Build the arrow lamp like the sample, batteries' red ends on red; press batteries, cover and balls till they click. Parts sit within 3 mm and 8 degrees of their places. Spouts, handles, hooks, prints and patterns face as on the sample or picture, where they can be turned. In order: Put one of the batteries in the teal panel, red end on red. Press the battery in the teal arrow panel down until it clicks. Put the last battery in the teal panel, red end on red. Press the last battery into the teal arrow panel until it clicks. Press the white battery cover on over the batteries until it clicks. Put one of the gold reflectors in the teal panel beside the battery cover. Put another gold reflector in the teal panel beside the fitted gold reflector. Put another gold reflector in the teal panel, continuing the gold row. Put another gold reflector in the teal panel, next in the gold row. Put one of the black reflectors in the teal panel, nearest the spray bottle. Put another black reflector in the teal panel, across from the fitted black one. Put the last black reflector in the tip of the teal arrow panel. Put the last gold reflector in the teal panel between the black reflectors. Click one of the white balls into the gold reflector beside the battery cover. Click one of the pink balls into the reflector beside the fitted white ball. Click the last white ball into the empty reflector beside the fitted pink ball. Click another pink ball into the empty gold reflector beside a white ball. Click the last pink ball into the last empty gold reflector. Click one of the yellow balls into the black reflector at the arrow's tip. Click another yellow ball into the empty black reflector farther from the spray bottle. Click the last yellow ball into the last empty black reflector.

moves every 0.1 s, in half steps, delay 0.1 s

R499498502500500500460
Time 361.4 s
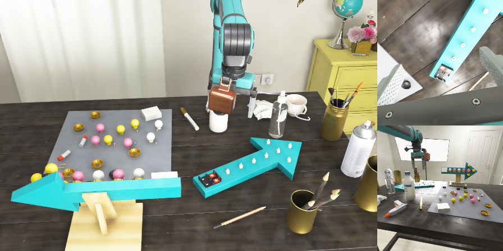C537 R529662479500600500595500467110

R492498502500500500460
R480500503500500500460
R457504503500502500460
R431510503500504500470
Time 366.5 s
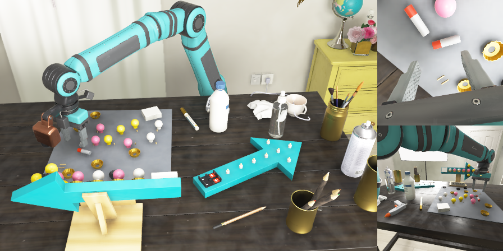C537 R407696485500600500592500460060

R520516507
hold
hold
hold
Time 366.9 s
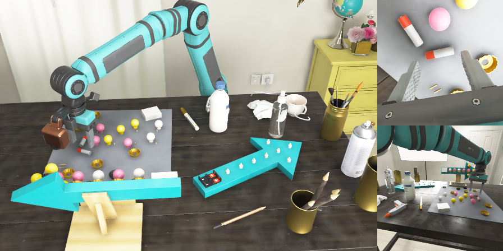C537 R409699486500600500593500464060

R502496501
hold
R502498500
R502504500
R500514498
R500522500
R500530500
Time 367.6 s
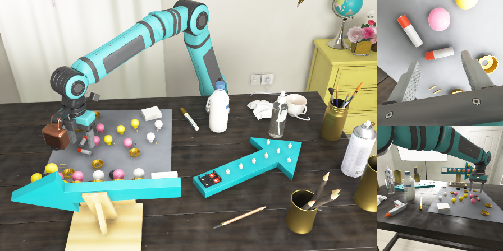C537 R409699486500600500593500464060

R502532501
R502530501
R502522501
R502516501
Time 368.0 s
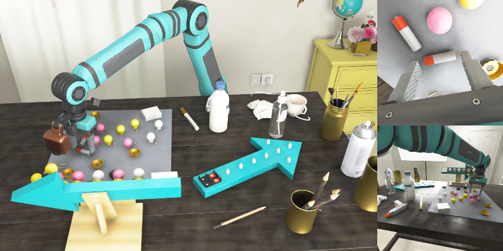C537 R409705486500600500593500464060

hold
R502504501
hold
hold
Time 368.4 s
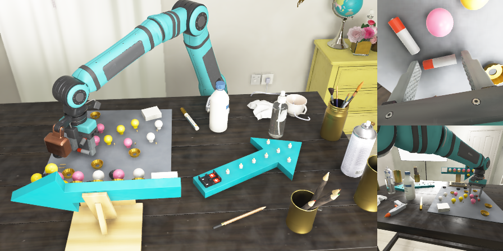C537 R409707486500600500593500464060

hold
R502496501500500500484
hold
hold
R502498500500500500495
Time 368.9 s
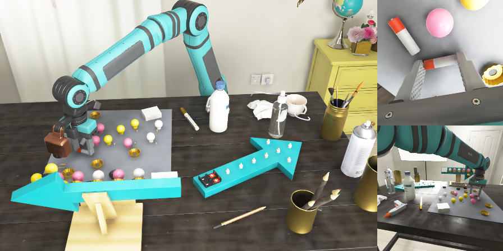C537 R409707486500600500593500464047

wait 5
R500498502
hold
hold
R502486501
R502470501
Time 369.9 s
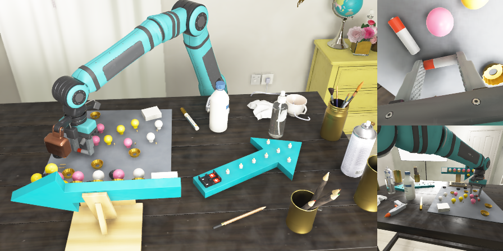C537 R409707486500600500593500464047

R502446501
R506428500
R521422495500506500500
R540426488500514500500
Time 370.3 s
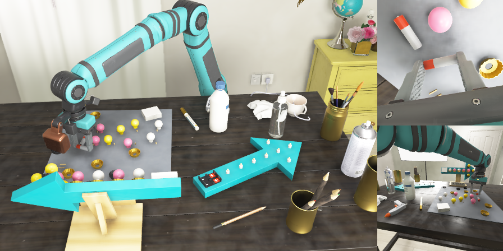C537 R409700486500600500593500464047

R561440480500526500500
R574456475500536500500
R584470472500544500500
R587480469500550500500
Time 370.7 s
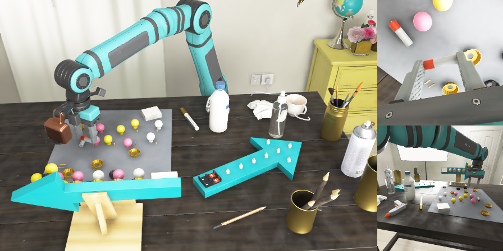C537 R418691482500600500588500452047

R589486469500554500500
R591490468500554500500
R591490468500554500500
R591492468500554500500
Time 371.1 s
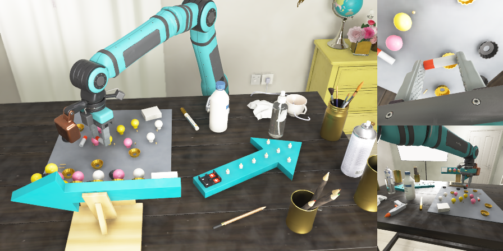C537 R431689477500600500571500429047

R591492468500554500500
R590494471500554500500
R590494471500554500500
R591494470500554498500
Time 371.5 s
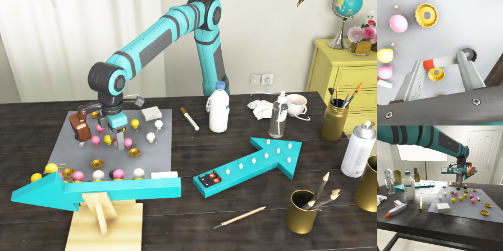C537 R445688472500600500547500412047

R591494468500554498500
R591494468500554498500
R591496468500554500500
R589496469500556500500
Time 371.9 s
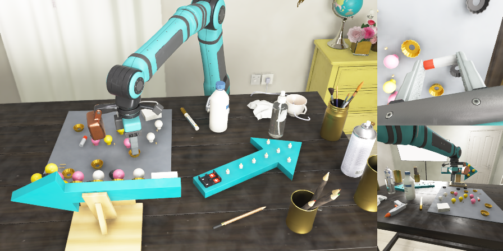C537 R458688467500600500520500402047

R589496469500556500500
R589496469500556500500
R590498471500554500500
R591498470500554500500
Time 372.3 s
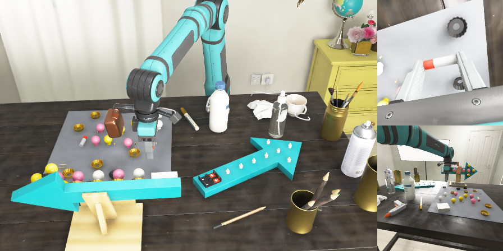C537 R472688462500600500490500400047

R590500471500554500500
R589500469500554498500
R589500469500554498500
R589500469500554498500
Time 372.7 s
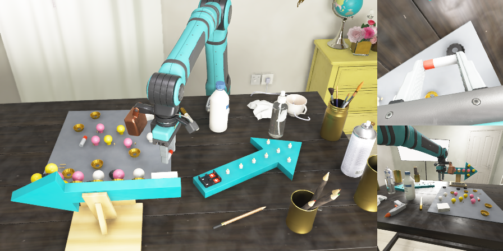C537 R486688457500600500462500407047

R589500469500554500500
R590502471500554500500
R588504471500554500500
R588510471500554500500
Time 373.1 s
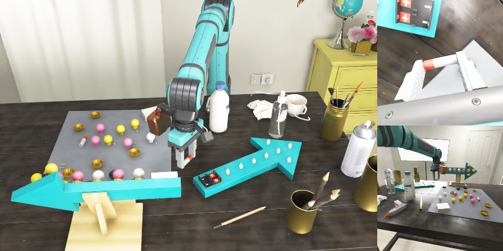C537 R499689452500600500437500422047

R584520472500552498500
R576530474500548498500
R557536481500538498500
R536536489500528500500
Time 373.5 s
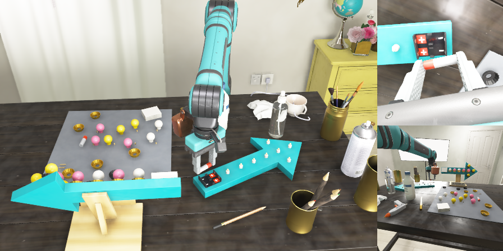C537 R512692447500600500418500442047

R519524495
R508512498498508500500
hold
hold
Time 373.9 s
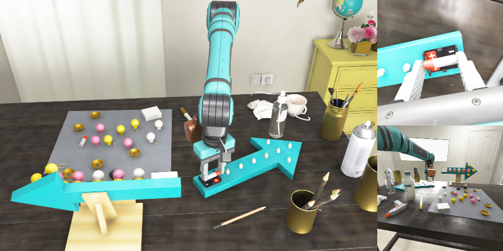C537 R516696446500600500413500450047

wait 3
R497496505
R495496505
hold
hold
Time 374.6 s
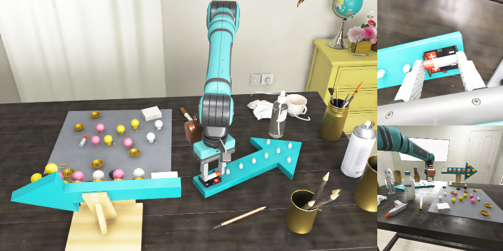C537 R515696446500600500413500450047

hold
hold
R499504502
R498510500
R500514500
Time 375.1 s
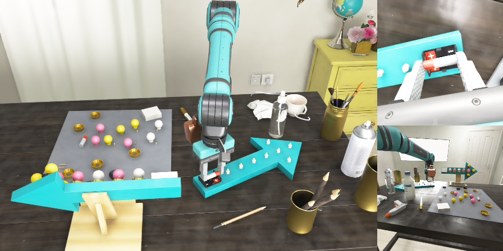C537 R515697446500600500413500450047

R500514500
R500510502
R499508502
R499506502
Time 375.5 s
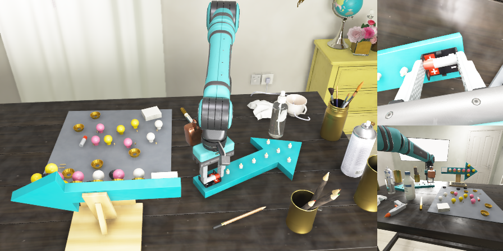C537 R515699446500600500413500450047

R499504502
hold
hold
hold
hold
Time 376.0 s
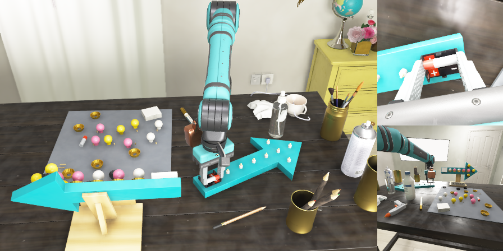C537 R515700446500600500413500450047

R499498502500500500510
R499498502500500500504
hold
hold
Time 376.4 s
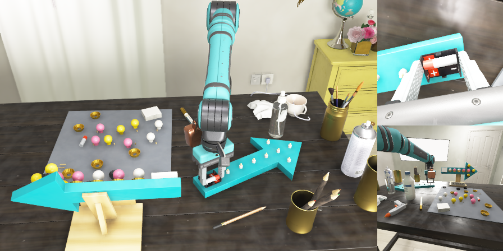C537 R515700446500600500413500450051

R500496502
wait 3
R499490502
R499484502
R496480501
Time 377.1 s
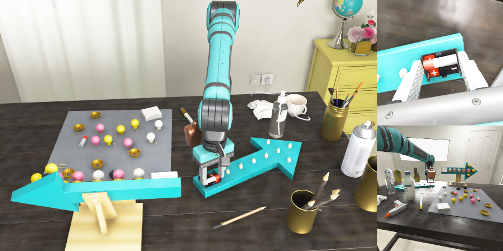C537 R515699446500600500413500450051

R498482500500500500460
R498486500500500500460
R499492502500500500466
hold
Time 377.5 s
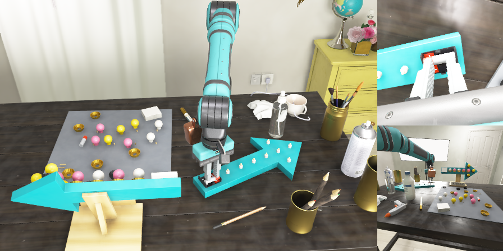C537 R515697446500600500413500450005

R499498504
R500502502
R500506502
R500508502
